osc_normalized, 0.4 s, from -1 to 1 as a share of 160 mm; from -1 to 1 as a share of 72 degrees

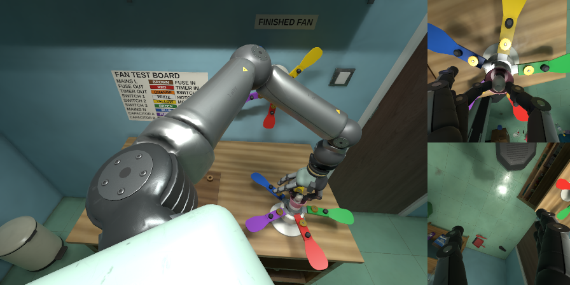R 521 -271 459, 0 0 -100, 0 100 0, 126, tips 0 -75 145, 23 74 147, 0 74 147, -23 74 147. L 540 273 182, -2 4 -100, 61 -79 -4, 18, tips 0 19 144, 23 -78 145, 0 -17 145, -23 -87 141. Base. Head 64 42. Camera 91 74 789, 32 66 -67, 90 -44 0

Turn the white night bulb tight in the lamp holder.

[0.004, 0.001, -0.001, 0.000, 0.000, 0.000, -1.00, 0.000, 0.000, 0.000, 0.000, 0.000, 0.000, 0.000, 0.000, 0.000, 0.000, 0.000, 0.000, 0.005, 0.002, -0.005, 0.000, 0.000, 0.000, 0.63, 0.000, 0.025, 0.001, 0.000, -0.012, -0.006, 0.000, -0.027, -0.002, 0.000, 0.000, 0.000, 0.000, 0.000, 0.000, 0.000, 0.000]
